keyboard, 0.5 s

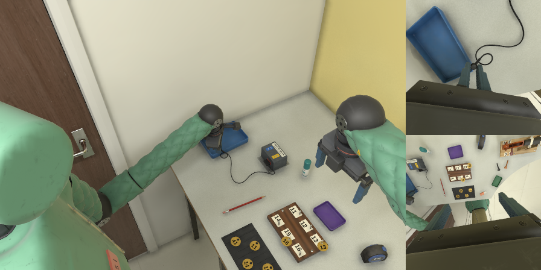R 263 754 502, 0 100 0, 52 0 -85, 110. L -18 1162 943, 10 99 11, -21 13 -97, 14. Camera 1242, -5 75 66, 100 7 0

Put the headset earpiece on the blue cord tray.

L> d26 f20 w76 k3 q10 j1 x14
